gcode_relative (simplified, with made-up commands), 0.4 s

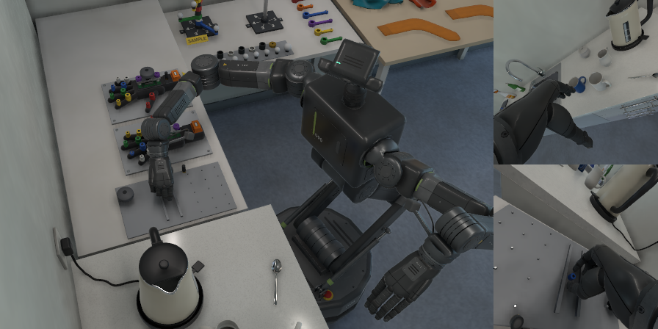R 553 -209 874, 2 5 -100, 40 91 5, 13, tips 15 27 125, 15 66 126, 6 44 74, -10 40 66, -21 39 59. L 353 504 1198, 0 0 -100, -100 0 0, 96, tips 15 12 123, 21 -106 124, 4 -106 125, -13 -107 122, -28 -104 102. Base. Camera 914 705 2250, -37 -50 -78, -83 55 4

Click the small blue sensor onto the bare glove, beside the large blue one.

T1 G91 G1 X-0.2 Y0.1 Z-0.7 A0.0 B0.0 C0.0 S3.7
T1 M100 (thumb) 0.0 7.0 0.0
T1 M100 (index) 0.0 -6.1 -0.4
